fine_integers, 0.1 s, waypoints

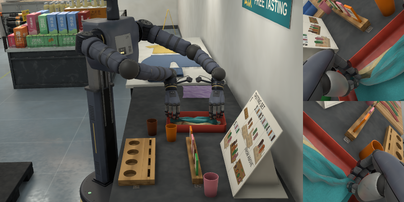R 483 -28 61, 0 0 -100, 69 -73 0, 0, tips 15 42 123, 20 57 125, 3 55 125, -12 51 121, -28 53 109. L 638 80 61, 0 0 -100, -42 91 0, 0, tips 13 -46 124, 23 -55 126, 4 -58 122, -12 -50 119, -27 -65 109. Base. Camera 1495 -1416 785, -61 72 -35, 77 63 -4
48260,-2755,6140,29167,11563,13,0,1502,4168,12279,2031,5718,12516,339,5523,12514,-1240,5070,12130,-2793,5275,10899,63786,8010,6068,6792,-30639,23,0,1258,-4567,12352,2272,-5523,12646,410,-5800,12162,-1162,-4987,11859,-2720,-6525,10915,0,0,0

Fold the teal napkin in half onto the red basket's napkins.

48495,-3120,5966,29170,11560,32,37,1657,5357,11823,2006,4894,12230,388,5003,12282,-1241,5155,12132,-2785,5272,10900,64066,7604,5948,6794,-30661,30,0,1668,-6103,11719,2043,-4201,12126,470,-5176,11878,-1163,-4978,11859,-2795,-6615,10916,25,0,-4
